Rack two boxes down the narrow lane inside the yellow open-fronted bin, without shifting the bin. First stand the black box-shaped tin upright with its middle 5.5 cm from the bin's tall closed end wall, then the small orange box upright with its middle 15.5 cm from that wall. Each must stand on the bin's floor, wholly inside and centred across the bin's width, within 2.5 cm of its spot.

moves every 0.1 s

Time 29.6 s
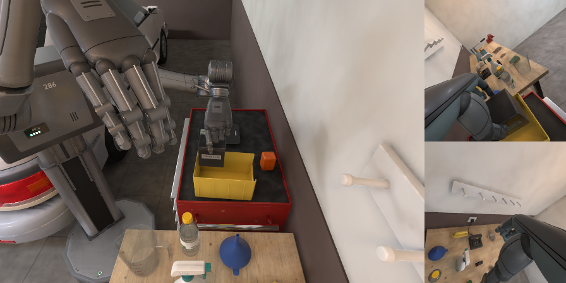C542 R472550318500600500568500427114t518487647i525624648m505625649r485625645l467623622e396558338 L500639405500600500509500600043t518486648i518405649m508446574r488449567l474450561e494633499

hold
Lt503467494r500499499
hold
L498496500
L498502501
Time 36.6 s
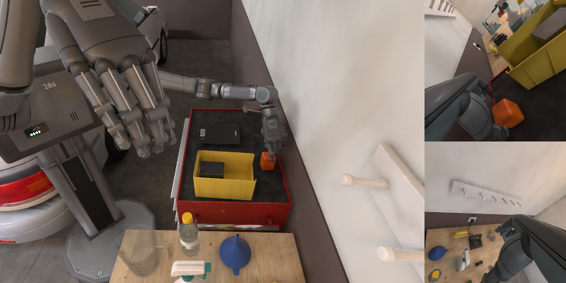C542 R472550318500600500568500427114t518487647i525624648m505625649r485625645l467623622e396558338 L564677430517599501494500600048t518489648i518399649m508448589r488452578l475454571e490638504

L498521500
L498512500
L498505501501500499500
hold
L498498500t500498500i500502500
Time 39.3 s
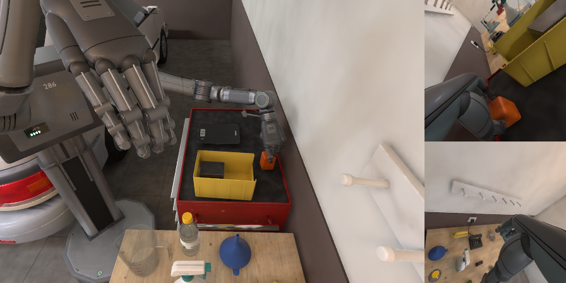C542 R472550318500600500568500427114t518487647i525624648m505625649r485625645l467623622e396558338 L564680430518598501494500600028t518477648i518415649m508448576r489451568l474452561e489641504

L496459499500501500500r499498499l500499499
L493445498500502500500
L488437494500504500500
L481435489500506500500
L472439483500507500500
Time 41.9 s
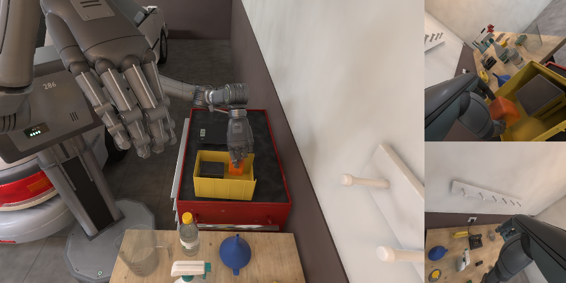C542 R472550318500600500568500427114t518487647i525624648m505625649r485625645l467623622e396558338 L524662404517599498509500600028t518477648i518415649m508447575r488449567l474451561e488647497

L498538500
L498532500
L498527500
L498520500
L498516501
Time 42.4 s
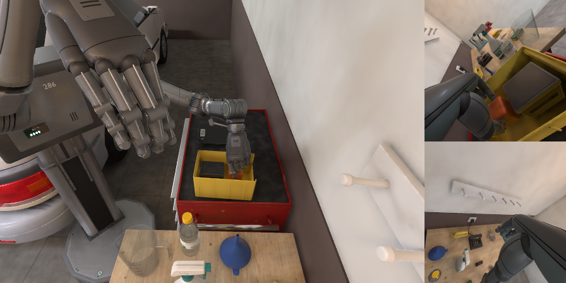C542 R472550318500600500568500427114t518487647i525624648m505625649r485625645l467623622e396558338 L524676404517599498509500600028t518477648i518415649m508447575r488449567l474451561e483656497

L498511501
L498509500t501487498i501512498r500500499
Lt500496499i500504499
L499501500t500501500i500499500r500500501
Lr500500501
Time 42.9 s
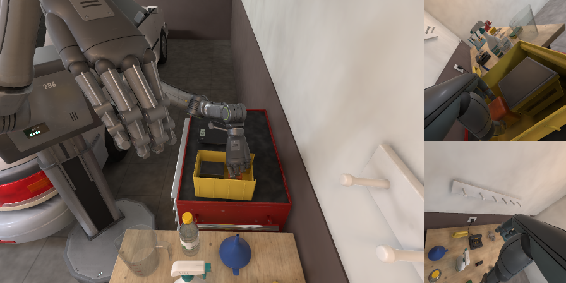C542 R472550318500600500568500427114t518487647i525624648m505625649r485625645l467623622e396558338 L524680404517598498509500600031t518478648i518413649m508447575r488449567l474451561e481658497

Lt500501500
Li500499500
Lt500503500i500497500
L498499500t500505500i500494500m500501504r500501502l500501502
Lt500503500m500501507r500503504l500501504
Lt500501500m500500507r500504505l501503505
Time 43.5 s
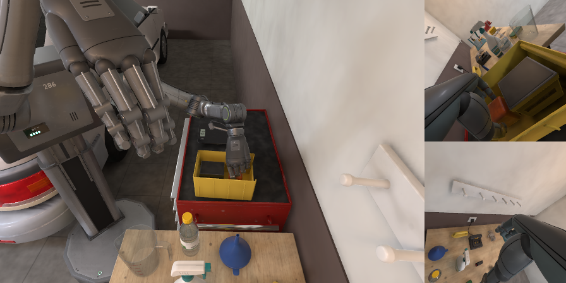C542 R472550318500600500568500427114t518487647i525624648m505625649r485625645l467623622e396558338 L524680404517598498509500600037t518483648i518407649m508448581r488452571l474452564e481658497

Lt500499500m500500507r500501507l501502506
Lm500500506r500500505l500500504
Lr500499504l500499503
Ll501500502
Lm500500501r500500502l501500502
hold
L498497500l500500501
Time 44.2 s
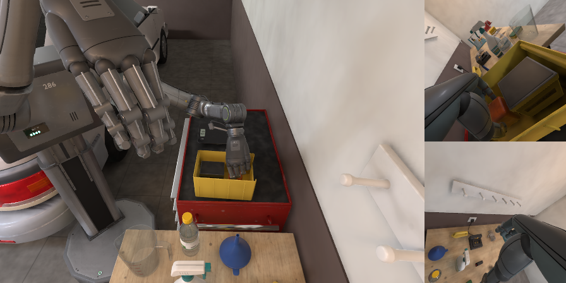C542 R472550318500600500568500427114t518487647i525624648m505625649r485625645l467623622e396558338 L524680404517598498509500600037t518482648i518407649m508448588r488452578l475453570e481658497

L498489500
L498480500
L499470500
L499464500
L499461500
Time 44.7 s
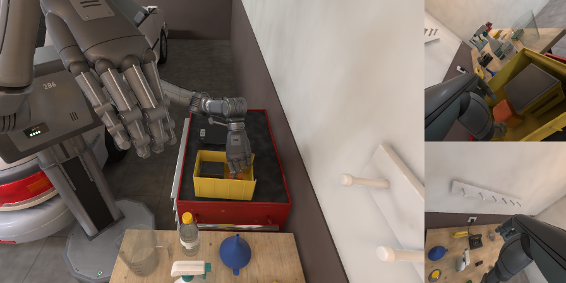C542 R472550318500600500568500427114t518487647i525624648m505625649r485625645l467623622e396558338 L524672404517598498509500600037t518482648i518407649m508448588r488452579l474453571e484653497

L497459500t500502500i500498500
L494457502t500505500i500495500
L489453505t500509500i500492500
L478454511t500511500i500490500
L468458516t500511500i500489500
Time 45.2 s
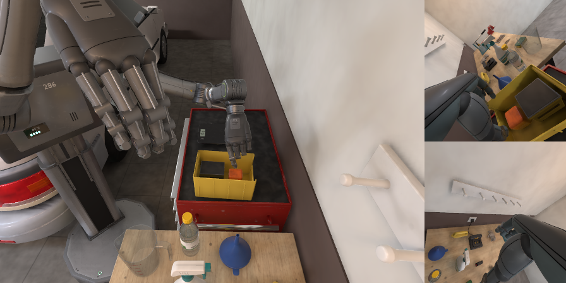C542 R472550318500600500568500427114t518487647i525624648m505625649r485625645l467623622e396558338 L521654405518598498509500600050t518490648i518398649m508448588r488452579l474453571e490641499

L462469520t500508500
L463479520
L469489516
L477495511
L486498506
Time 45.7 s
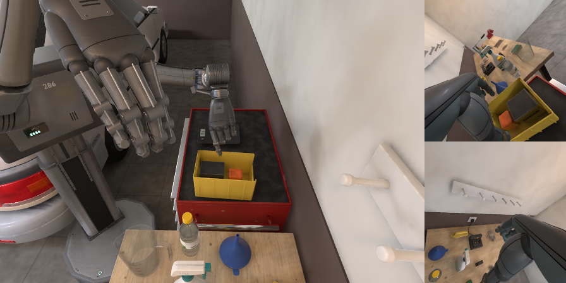C542 R472550318500600500568500427114t518487647i525624648m505625649r485625645l467623622e396558338 L508645412518598498509500600061t517498648i518391649m508448588r488452579l474453571e490630512

hold
hold
hold
hold
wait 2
L499499501
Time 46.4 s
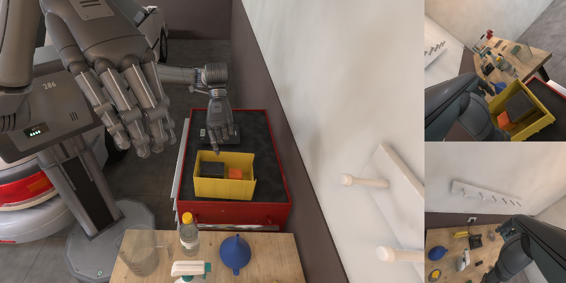C542 R472550318500600500568500427114t518487647i525624648m505625649r485625645l467623622e396558338 L506645413517598498509500600061t517498648i518391649m508448588r488452579l474453571e490629513

hold
hold
hold
hold
hold
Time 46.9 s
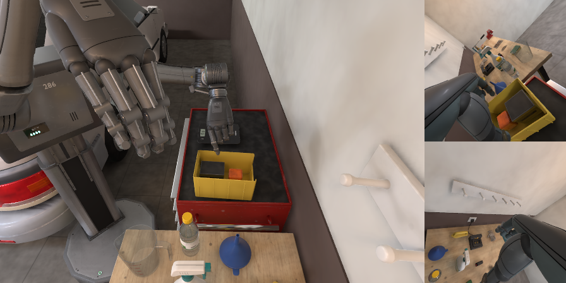C542 R472550318500600500568500427114t518487647i525624648m505625649r485625645l467623622e396558338 L507645413517598498509500600061t517498648i518391649m508448588r488452579l474453571e490629514

hold
hold
hold
hold
hold
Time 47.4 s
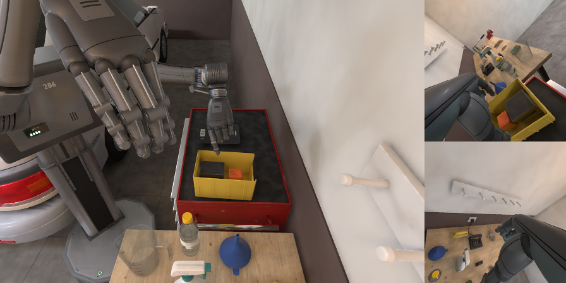C542 R472550318500600500568500427114t518487647i525624648m505625649r485625645l467623622e396558338 L507645413517598498509500600061t517498648i518391649m508448588r488452579l474453571e490629514

done
